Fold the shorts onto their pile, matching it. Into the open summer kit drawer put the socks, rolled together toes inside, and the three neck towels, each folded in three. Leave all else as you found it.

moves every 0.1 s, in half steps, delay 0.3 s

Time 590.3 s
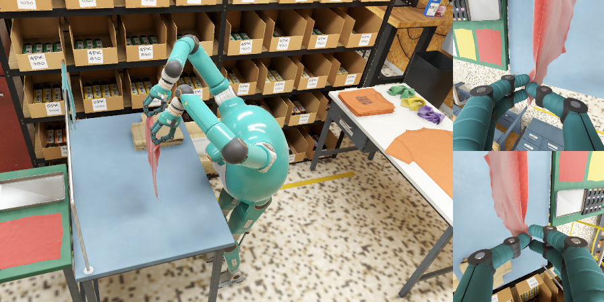C541 R441752597458590487415456472000t500493642i512508645m488508645e477708678 L456752552458590486585544528000t500505642i512494644m488493644e529720506

hold
hold
hold
hold
hold
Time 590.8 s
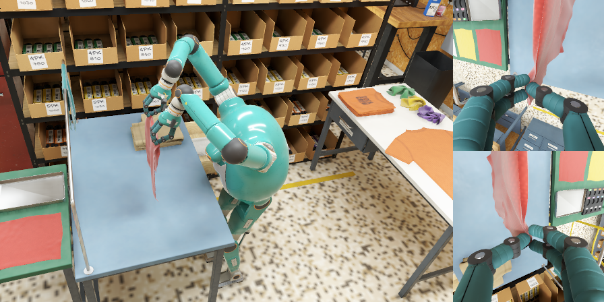C541 R441752597458590487415456472000t500493642i512508645m488508645e477708678 L456752552458590486585544528000t500505642i512494644m488493644e529720506

hold
hold
hold
hold
R500502500 L500492500500502500500
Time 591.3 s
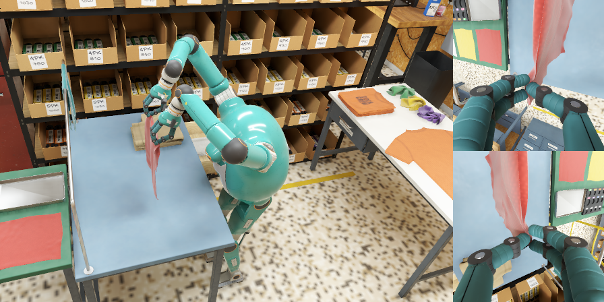C541 R441752597458590487415456472000t500493642i512508645m488508645e477708678 L456752552458590486585544528000t500505642i512494644m488493644e529720506

R500504500 L498484499
R500506500 L498480499
R500506500498502499500 L500482500
L500488500
R500500500500500500500
R500500500
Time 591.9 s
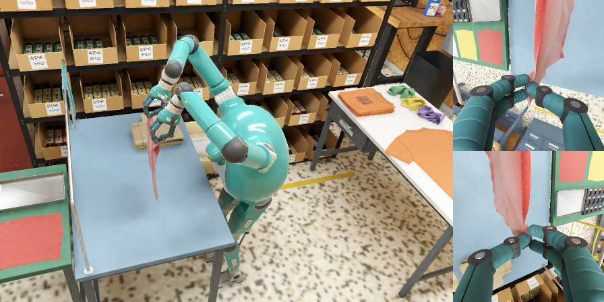C541 R442753597458590486414456473000t500493642i512508645m488508645e477708678 L456749552458590486585544528000t500505642i512494644m488493644e529719507

hold
hold
hold
B500500498
B500499494
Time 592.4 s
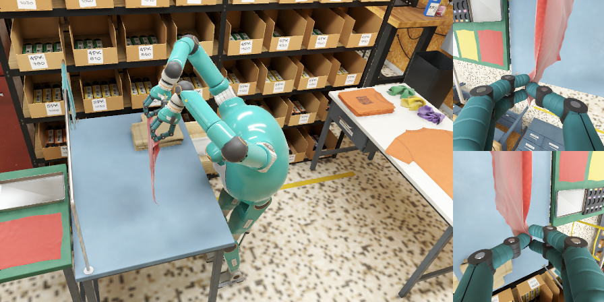C541 R442753597458590486414456473000t500493642i512508645m488508645e477708678 L456748551458590486585544528000t500505642i512494644m488493644e529719507

B500499487
B499498479
B499497471
B499496464
B499496458
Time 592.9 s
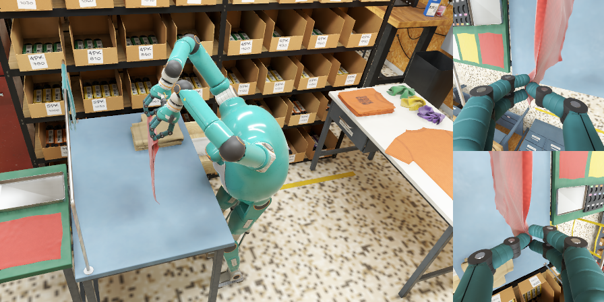C541 R441753601458590488413456476000t500493642i512508645m488508645e479708682 L454748555457590488586544524000t500505642i512494644m488493644e525719508

B499495452
B499495446
B499494441
B499494436
B498493431
